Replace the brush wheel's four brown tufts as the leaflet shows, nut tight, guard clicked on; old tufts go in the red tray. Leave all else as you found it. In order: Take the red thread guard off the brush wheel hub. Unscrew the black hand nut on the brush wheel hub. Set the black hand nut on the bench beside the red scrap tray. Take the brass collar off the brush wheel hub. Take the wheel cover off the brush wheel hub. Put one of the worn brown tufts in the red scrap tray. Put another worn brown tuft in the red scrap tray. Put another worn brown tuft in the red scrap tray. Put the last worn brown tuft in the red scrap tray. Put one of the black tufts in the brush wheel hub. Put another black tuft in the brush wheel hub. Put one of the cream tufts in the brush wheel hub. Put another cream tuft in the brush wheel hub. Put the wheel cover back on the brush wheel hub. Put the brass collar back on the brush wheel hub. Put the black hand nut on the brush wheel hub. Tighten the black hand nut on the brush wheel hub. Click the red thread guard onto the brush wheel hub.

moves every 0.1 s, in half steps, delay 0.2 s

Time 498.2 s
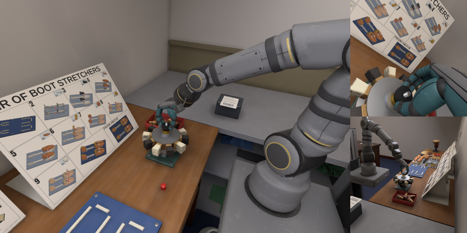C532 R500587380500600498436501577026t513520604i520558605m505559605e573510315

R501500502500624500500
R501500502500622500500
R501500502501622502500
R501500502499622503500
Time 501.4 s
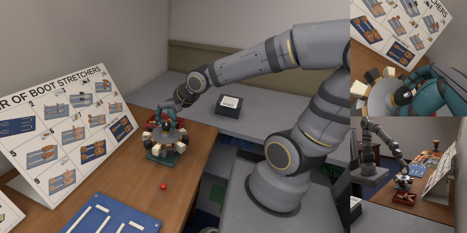C532 R500588380500600498417502556041t513512604i520566605m505566605e580507328

R499498503501392502500
R499498503501384502500
R499498503501378502500
R499498503501378502500
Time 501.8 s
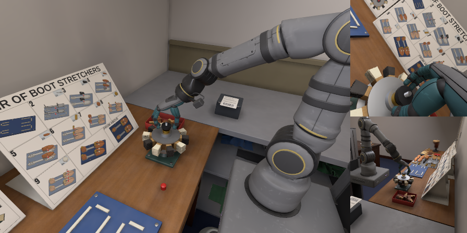C532 R500588380502600498400502495041t513512604i520566605m505566605e575506339

R499500503501378502500
R501500502500378500500
R500500500499378498500
R500500500499380498500
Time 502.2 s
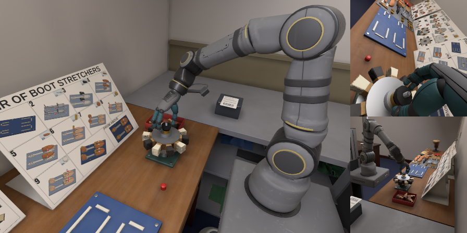C532 R500588380501600500433501426041t513512604i520566605m505566605e561510351

R500500500500380500500
R500500500498394501500t500505500i500496500m500496500
R500498500497432499500t500506500i500495500m500495500
R500500500499468498500m500495500
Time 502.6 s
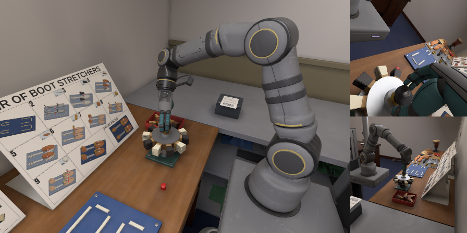C532 R500588380501600502504501400041t513512604i520566605m505566605e550516358

Rt500504500i500496500m500495500
Rt500504500i500496500m500495500
Ri500496500m500495500
Rt500501500i499500500m500499500
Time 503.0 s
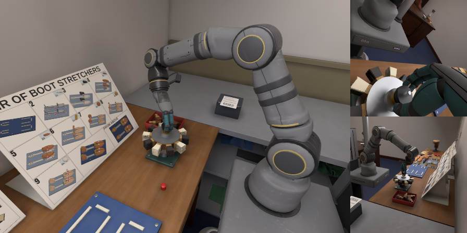C532 R500588380501600501526501404030t513518604i520561605m505560605e548518359

Rt500507499i499498500m500497499
R501500502500516500500t501513497i499495499m500494498
R501500502500556500500t501516496i499492498m500492497
R501500502500594500500
R500498500500616500500t501516496i499491498m499491497
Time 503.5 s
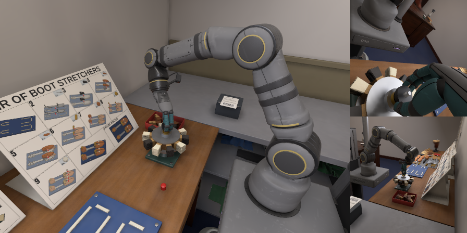C532 R500588380502600501520501402027t513520604i520560605m506559605e550517358

R498498501501620502500
R498498501501622502500
R499498503500622500500
R499500503500620500500
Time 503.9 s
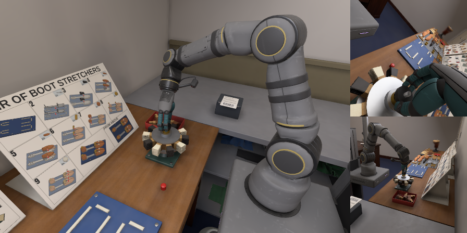C532 R500588380502600500451501413026t513520604i520559605m505559605e561510351

R499500503500620500500
R501500502500620500500
R501500502500618500500
R499498503501612502500
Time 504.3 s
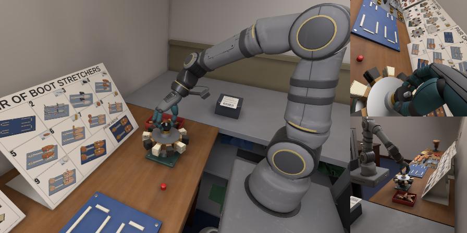C532 R500588380502600499404502473026t513520604i520559605m505558605e575506340

R499498503501606502500e519504433
R499498503501598502500
R499498503500596500500
R498498501500598500500e453520411
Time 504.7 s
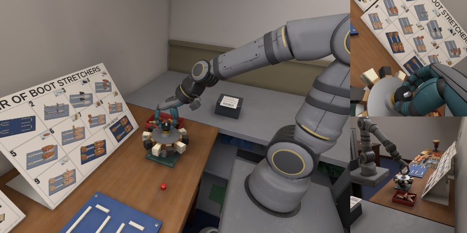C532 R500588380500600498409501542026t513520604i520559605m505559605e580507328

R499498503500608500500
R499498503500616500500e409550396
R501500502500622500500
R501500502500622500500
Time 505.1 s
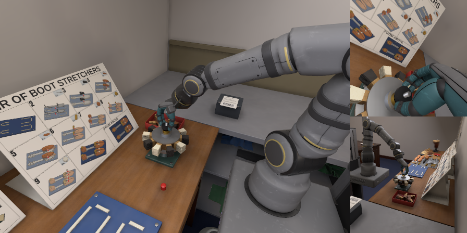C532 R500588380499600498453501588026t513520605i520559605m505559605e569512311

R501500502500622500500
R501500502501622502500
R501500502500622500500
R501500502498620501500
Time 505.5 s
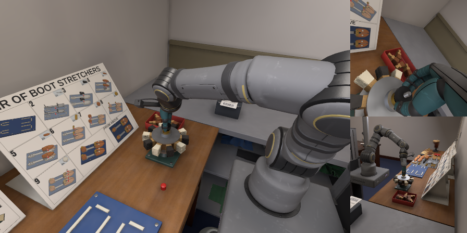C532 R500588380499600500528501596026t513520605i520559605m505559605e548525301

R501500502498620501500e407550554
R500500500500606500500t501510497i500496499m500495498
R500500500500570500500t500502500i500499500m500499500
R500500500500534500500t500499500i500501500m500501500
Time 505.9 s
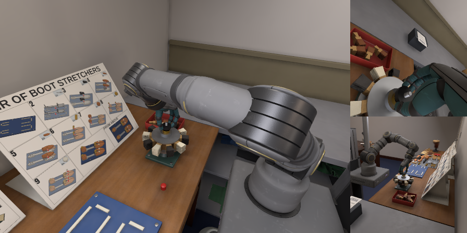C532 R500588380498600501587501549026t512520604i520559605m505559605e531535309

Rt500498500i500501500m500501500
Rt501498500i500502500m500502500
Rt501497500i499502500m500502500
Rt500493500i499507500m500506500
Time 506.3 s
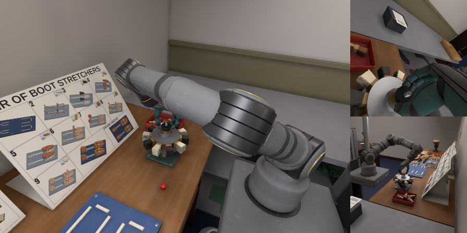C532 R500588380499600502596501528030t512518604i521561605m505561605e528537311

Rt500494500m500505500
Rt500496500i500504500
Ri501500500
R501498502498476501500i500499500
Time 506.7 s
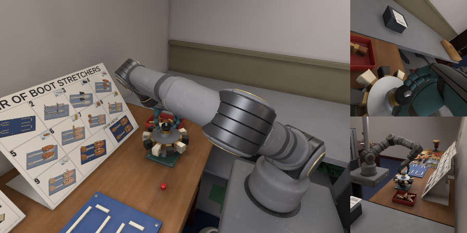C532 R500588380499600502596501528042t512512605i520567605m505567606e528537311

R501498504498436501500e545468466
R503498501500400500500
R503498501500382500500
R501498502502378499500
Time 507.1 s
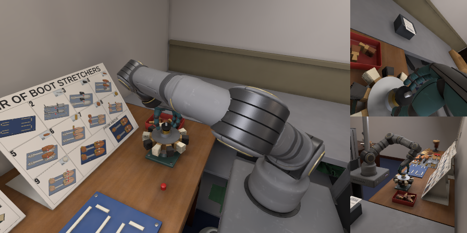C532 R500588380498600500582501558042t513512605i520566605m505567606e535532306

R501500502500378500500
R501500502500380500500
R499500503500380500500
R499500503501380502500
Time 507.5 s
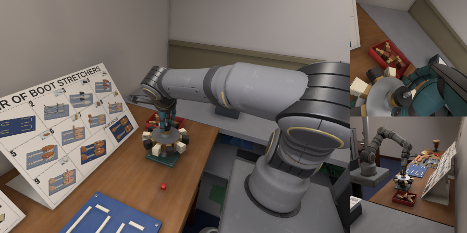C532 R500588380498600499517502599042t513512605i520566605m505567606e554520303

R498500501501378502500
R498502501500384500500
R499502503502394499500
R499502503502404499500
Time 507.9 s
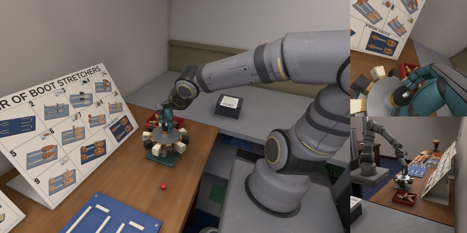C532 R500588380499600497444502583042t513512605i520566605m505567606e574509317

R499502503503406501500
R500500504500406500500
R500500504500402500500
R500498504501394502500
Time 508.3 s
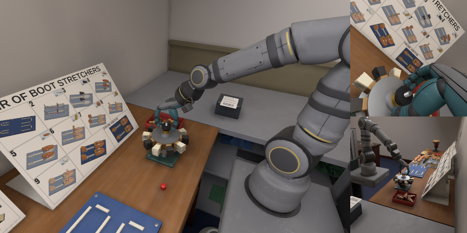C532 R500588380501600498406502535042t513512605i520566605m505567606e581506332

R499498503501384502500
R499498503501380502500
R499498503501378502500
R499500503500378500500
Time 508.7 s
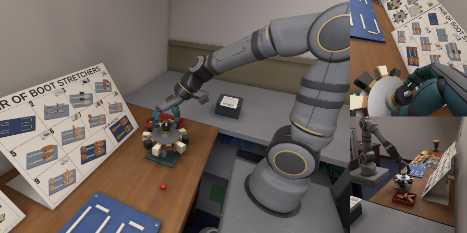C532 R500588380502600499406501466042t513512605i520566605m505567606e572507342

R501500502500378500500
R500500500500378500500
R500500500500380500500
R500500500499380498500
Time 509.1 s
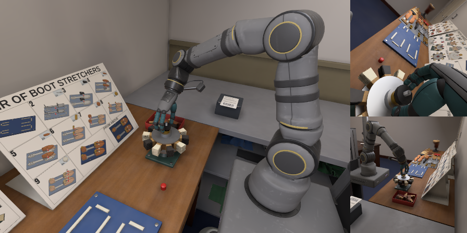C532 R500588380501600501458501409042t513512605i520566605m505567606e558512353

R500500500499394498500t500505500i500496500m500495500
R500500500499432498500i500495500
R500500500500468500500t500505500i500495500m500494500
Rt500505500i500495500m500494500
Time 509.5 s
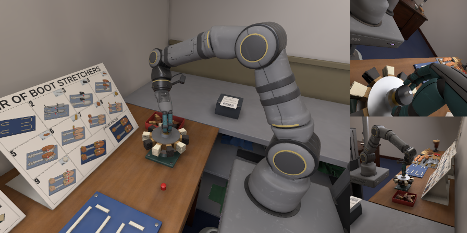C532 R500588380501600501522501403036t513515605i520563605m505563606e548517358

Rt500504500i501500500m500497500
Rt500504500m500500499
Rt500504500i500501500
Rt500501500i500499500m500498500
R501498502500516500500t500506499i499495500m500494499
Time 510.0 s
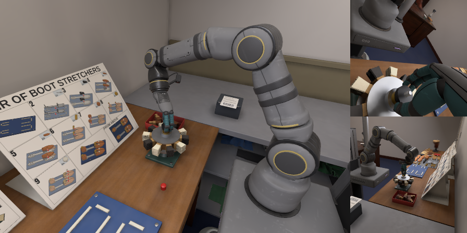C532 R500588380501600502526501403030t513520605i520562605m505562605e548518358

R500498500500556500500t501512497i499492499m500491498
R501500502500594500500t501516495i499491498m500490496
R501500502498616501500m500490497
R501498502498620501500t502516496i499491498m500489497
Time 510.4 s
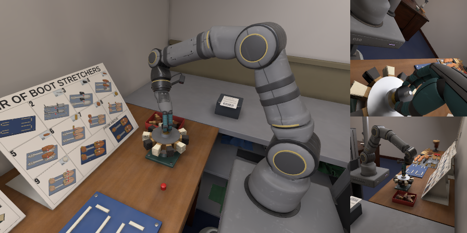C532 R500588380502600501497502400026t512521604i520560606m505560605e552515357

R501498502500622500500t503516496i499492498
R501498502500622500500
R501498502501622502500
R501500502500622500500
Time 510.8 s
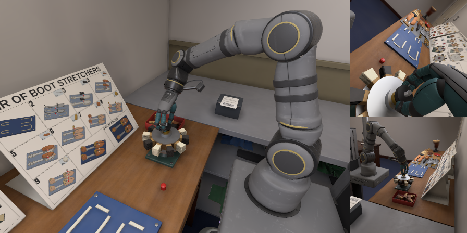C532 R500588380502600500428501431026t512521604i521559605m505559606e564509349

R501500502500620500500
R501500502500618500500
R499498503501610502500
R499498503501602502500e522502438
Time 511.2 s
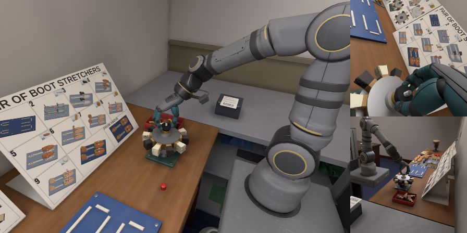C532 R500588380502600498400502501025t512521604i521560605m505559606e578506337

R499498503500596500500
R499498503500594500500t502515496m500491497
R498498501500598500500t502512497i498494499m500494498e457518414
R498498501501606502500
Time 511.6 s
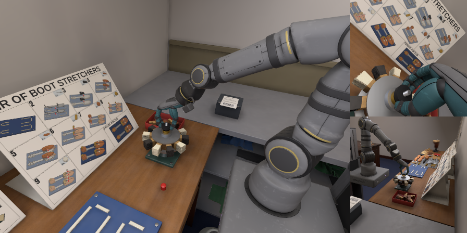C532 R500588380500600498420501560025t513521604i521559605m505558605e579507326

R497498503500616500500e410544399
R499500503500620500500
R499500503500622500500t502515496m500494498
R499500503498624501500t502518495i500494499m500494498
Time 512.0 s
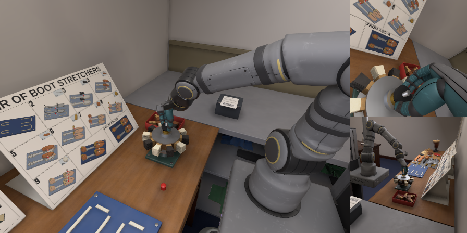C532 R500588380499600499477501597026t513519605i520558605m505557605e565514308

R499500503498624501500t502519495
R499500503498622501500t503518495
R499500503500622500500m499494498
R499500503499622503500
